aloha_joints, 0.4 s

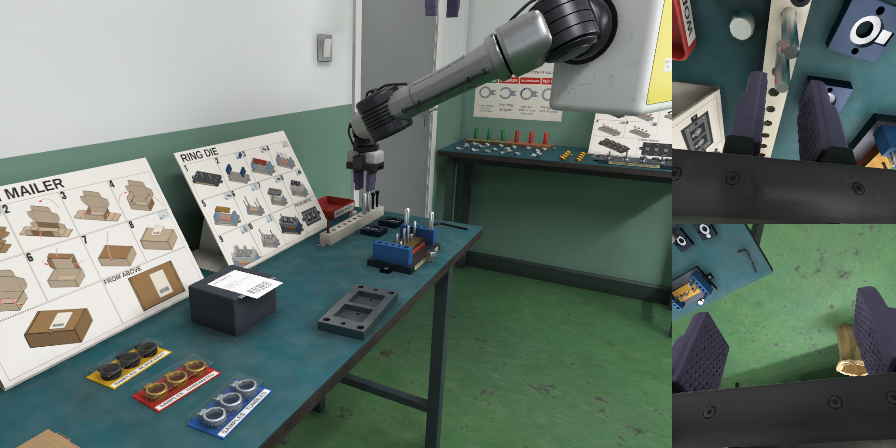R joints 123 24 -108 69 119 -98 42, 598 -170 1393, 0 0 -100, 0 -100 0, 94. L joints 60 22 -77 68 64 -81 -29, 602 147 912, 0 0 -100, -96 -28 0, 26. Torso joints 462. Base. Camera -418 1217 1271, 69 -65 -31, -68 -73 0
[1.053, 0.392, -1.338, 1.184, 1.122, -1.417, -0.512, 0.28, 2.151, 0.427, -1.884, 1.204, 2.077, -1.711, 0.729, 1.00, 0.462, 0.000, 0.000, 0.000]

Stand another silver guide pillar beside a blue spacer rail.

[1.020, 0.361, -1.344, 1.104, 1.102, -1.362, -0.550, 0.28, 2.151, 0.428, -1.884, 1.204, 2.077, -1.711, 0.729, 1.00, 0.462, 0.000, 0.000, 0.000]
